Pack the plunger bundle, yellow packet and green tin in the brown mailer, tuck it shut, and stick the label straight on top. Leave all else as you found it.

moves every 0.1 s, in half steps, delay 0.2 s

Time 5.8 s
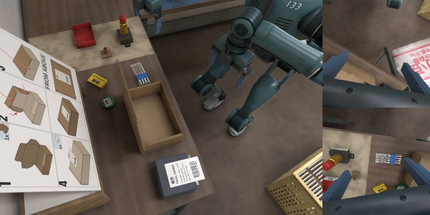C561 R491657428500600500565500424110e505615500 L557660371500600500565500424110e620615332

hold
B501502498
B505506493
B510511487
B515517481
B520522475
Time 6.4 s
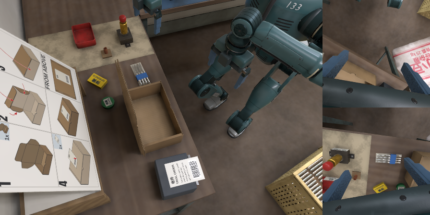C561 R490657427500600500563500422110e506615500 L555660369500600500562500422110e617615329

B524526470
B526530466
B529532462
B530534460
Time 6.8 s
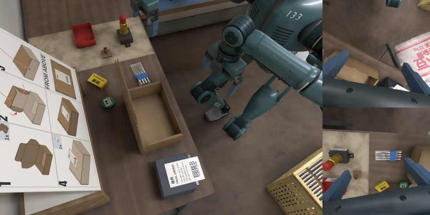C561 R488657424500600500556500417110e510615495 L548660361500600500556500417110e606615316

B531534460
B531534461
B530533462
B528531464
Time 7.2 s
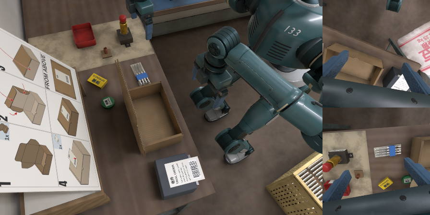C561 R485657421500600500546500411110e516615489 L537660351500600500546500411110e589615299

B525528467
B522524472
B517519477
B513514483
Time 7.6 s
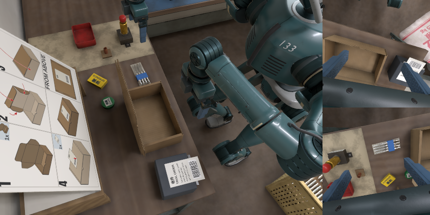C561 R482657418500600500537500407110e519615483 L526660344500600500536500407110e573615287

B508509489
hold
hold
hold
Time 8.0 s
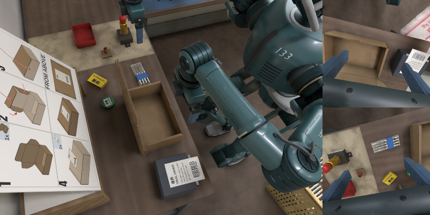C561 R480657418500600500533500406110e520615481 L522660341500600500533500406110e567615283

hold
hold
R496508499500530497490 L493496487507472490460
R492516497500562494500 L485492473516444482460
R486520494500572494500 L473488453520434480460
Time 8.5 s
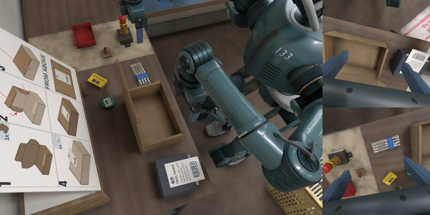C561 R480657418500600500531500405110e520615480 L522660342501600501535500406110e567615283

R484520493499572493500 L468482442520432483460
R483524489496572490500e492502486 L465478436518432485500
R479530484492572486500e490508487 L462480433517432486500
R476534481490570484500e487516487 L458482432518432487500
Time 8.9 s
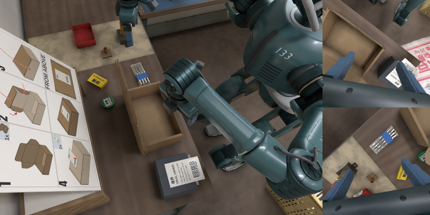C561 R477662417505600498477499403100e518616478 L516656331510598518576504436078e570618278

R472538480489570483500e487518487 L454486433517432489500
R466540477487570484500e490520490 L444494432517432492500
R459544476485570487500e490524493 L434502433517430497500
R455548474483570491500e492526497 L425512444514430500500
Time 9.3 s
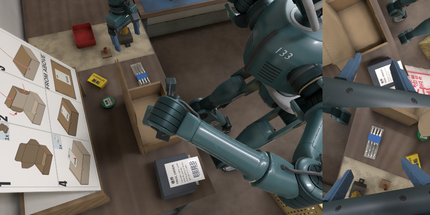C561 R471669412513598485430498428100e515620475 L507653316505593536598501483060e573619275

R449550474484570496500e493522496 L427516460511436500500
R444552474486570497500 L452512480506460500500
R439554473484572498500
R438556474483572500500
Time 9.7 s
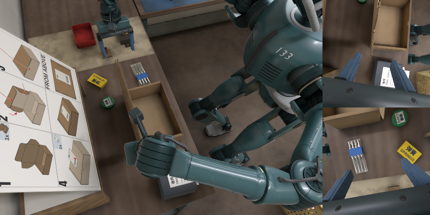C561 R461680407507595468404498474100e513625473 L492655305487589543595499531060e571622276

R436556476484570501500
R429560474482566504500 L500500500
R427562474479560507500
R441562471483538506500
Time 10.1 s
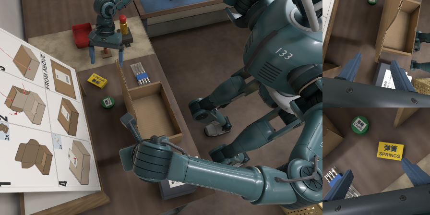C561 R447692401488590458404499527100e511631470 L491655305486589543594499533060e572622276

R462554470491516506500
R482532479
L500500500
R500500500499500501500
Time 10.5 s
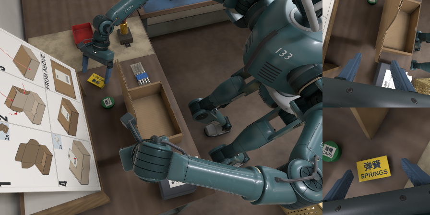C561 R436704395474585454413500549100e508638463 L491656305486589543594499533060e572622276

hold
hold
R510510496
R517518494500498500500
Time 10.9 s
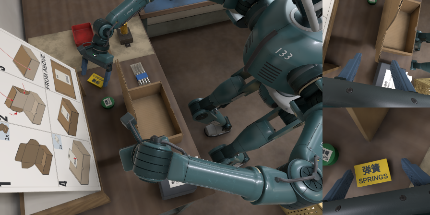C561 R436705395474585454413500550100e509638463 L491656305486589543594499533060e572622276

R514514497
hold
R500500500
hold
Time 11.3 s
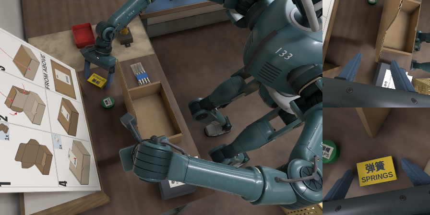C561 R438707394474585453413500549100e509639465 L491656305486589543594499533060e572622276

R501500499500500500460
R500500500500500500460
R500500500500500500462
hold
hold
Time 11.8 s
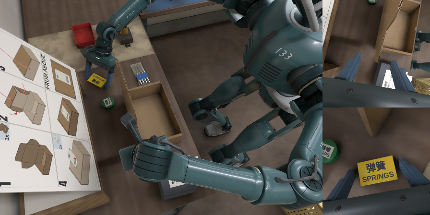C561 R438707394474585453413500549082e509639464 L491656305486589543594499533060e572622276

hold
hold
hold
R530466504500498500500e510464527 Le500498500
R564432510e521440555
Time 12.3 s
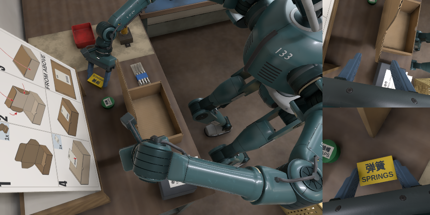C561 R438707394474585453413500549069e509639464 L491656305486589543594499533060e572622276

R590426506500496500500e532438567
R608442495501492499500
R615450485499488499500
R615452477499484499500
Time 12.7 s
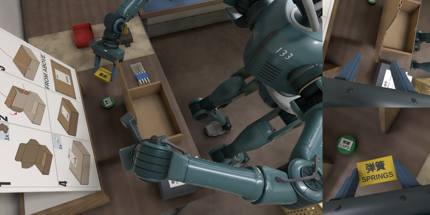C561 R453695395474584453412499547069e515627477 L491655305486589543594499533060e572621276

R612460460496470499500
R605466441494454500500
R597472421493444501500
R588478407494442500500e471498448
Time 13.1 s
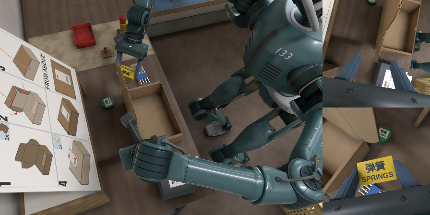C561 R477686388483583447405500531069e519623482 L491655305486589543594499533060e572621276

R573488397499452499500e462490422
R557498390503466500500
R544510386507474501500
R533522386510476501500
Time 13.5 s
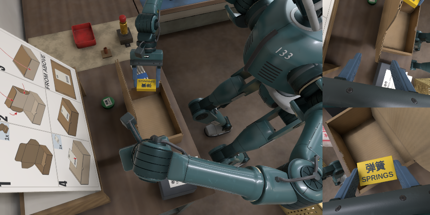C561 R495682368504582444400500493069e511622467 L491655305486589543594499533060e572621276

R525536388507474501500
R519550394504474501500
R512576424503482503500
R506592455501490501500e500548441
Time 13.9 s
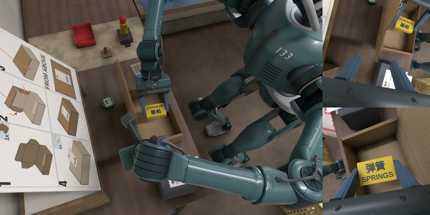C561 R502688343514586451404500473069e506627440 L491656305486589543594499533060e572621276

R500578483e500542469
R497550497e500528492
R497524503
hold
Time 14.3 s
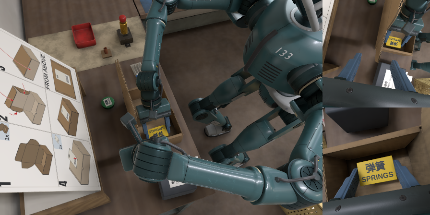C561 R503705334517586453406500466069e506636431 L491656305486589543594499533060e572621276

hold
hold
hold
R500496500500500500513
R500490500
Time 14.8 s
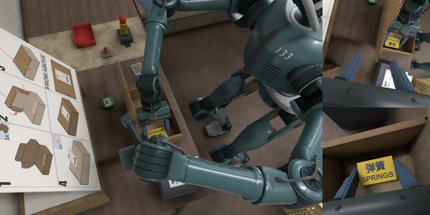C561 R503706334517587453406500467069e506636431 L491656305486589543594499533060e572621276

R500478500
R499462504
R497432523
R494410548
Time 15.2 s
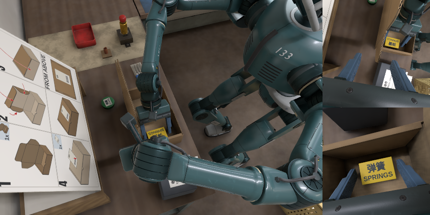C561 R503702335517586453406500467082e506634432 L491656305486589543594499533060e572621276

R485410573
R478424589
R470446603e512476592
R461466612501498499500e518488595
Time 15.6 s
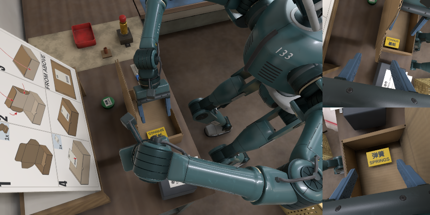C561 R500683349516586452406499467082e507625448 L491656305486589543594499533060e572621276

R460494616508498503500
R461518614517498506500
R464546614530498510500
R468566616540498512500
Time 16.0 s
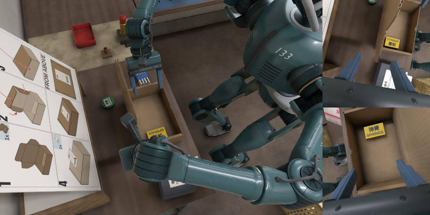C561 R492681373515589457406499466082e511623466 L491655305486589543594499533060e572621276

R472568614547498516500e508488514
R478566609549498519500e504482501
R487562578540498514500
R496558544525500509500
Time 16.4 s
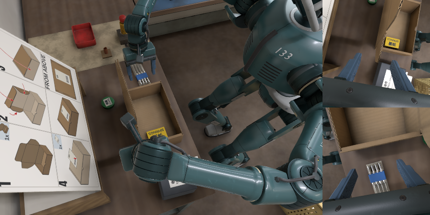C561 R486694398504599488406500465082e513621471 L491655305486589543594499533060e572621276

R501538518513500504500
hold
R500502500501500501500
hold
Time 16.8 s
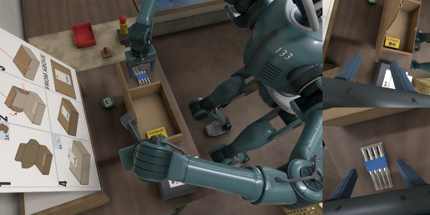C561 R485702403500600499406500465082e512622469 L491656305486589543594499533060e572621276

hold
R497512503500494500497
R494526506500490500500
R496532504
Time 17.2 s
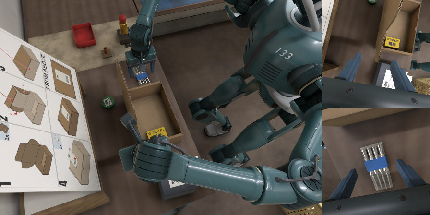C561 R485704404500600500408500462079e512623469 L491656305486589543594499533060e572621276

R501528501500498500500
hold
R500504500
hold
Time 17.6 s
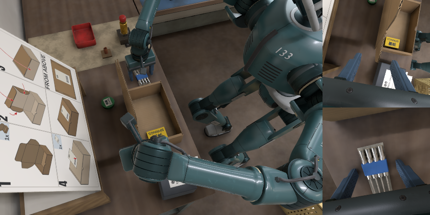C561 R485709404500600500408500460079e511626468 L491656305486589543594499533060e572621276

hold
R500500500500500500460
R500500500500500500460
R500500500500500500462
hold
